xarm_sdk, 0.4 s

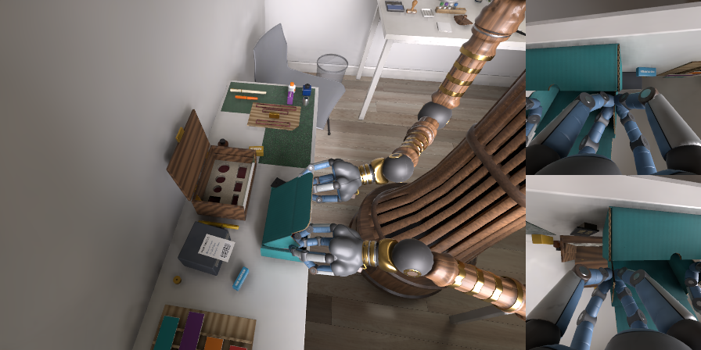R 691 32 110, 94 -12 -33, 32 67 67, 5, tips 0 -14 177, 9 0 179, -1 10 179, -13 -3 177. L 742 208 98, 82 -38 -42, 3 77 -64, 4, tips 0 13 173, 8 0 176, -2 -10 176, -13 3 177. Base. Camera 859 462 831, -7 -57 -82, -99 15 -2
right.set_servo_cartesian([691.1, 32.2, 109.7, 116.4, 41.8, 100.9])
right.set_gripper_position(21)
right.move_thumb(0.0, -14.1, 177.4)
right.move_index(8.9, 0.3, 179.1)
right.move_middle(-1.4, 10.3, 178.6)
right.move_ring(-12.9, -2.7, 176.7)
left.set_servo_cartesian([741.9, 208.3, 98.1, -123.4, 39.9, -137.8])
left.set_gripper_position(19)
left.move_thumb(0.0, 13.5, 173.3)
left.move_index(8.0, 0.2, 176.2)
left.move_middle(-2.4, -10.4, 176.1)
left.move_ring(-13.2, 2.9, 177.3)
base.move(0.0, 0.0, 0.0)

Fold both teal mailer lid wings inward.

right.set_servo_cartesian([691.7, 32.3, 106.6, 117.2, 41.5, 101.8])
right.set_gripper_position(43)
right.move_thumb(0.0, -16.4, 177.5)
right.move_index(11.4, 0.2, 178.6)
right.move_middle(-1.6, 13.3, 178.3)
right.move_ring(-15.2, -2.8, 176.8)
left.set_servo_cartesian([741.9, 207.0, 97.5, -123.8, 39.9, -138.4])
left.set_gripper_position(0)
left.move_thumb(2.0, 6.1, 169.0)
left.move_index(-12.0, 8.1, 161.1)
left.move_middle(-0.4, 7.5, 164.0)
left.move_ring(2.9, -11.2, 167.3)
base.move(0.1, 0.0, 0.0)
